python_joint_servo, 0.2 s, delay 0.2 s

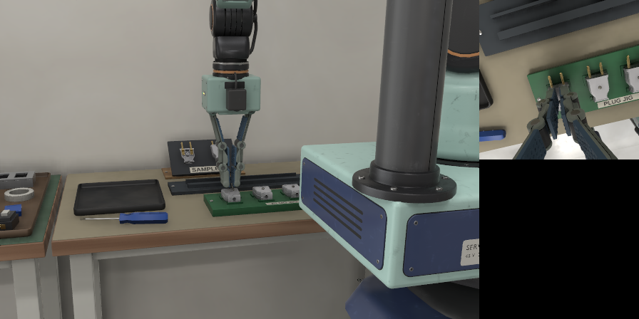R joints -51 37 -33 116 34 36 -5, 427 172 909, 1 0 -100, -1 -100 0, 5. Torso joints 409. Base. Camera -486 393 1179, 94 -24 -25, -25 -97 1
arm.servo_j([-0.889, 0.645, -0.581, 2.033, 0.590, 0.628, -0.082])
arm.gripper.move(0.005)
torso.move(0.409)
base.move(0.000, 0.000, 0.000)

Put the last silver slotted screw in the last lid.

arm.servo_j([-0.906, 0.619, -0.600, 2.036, 0.567, 0.648, -0.063])
arm.gripper.move(0.000)
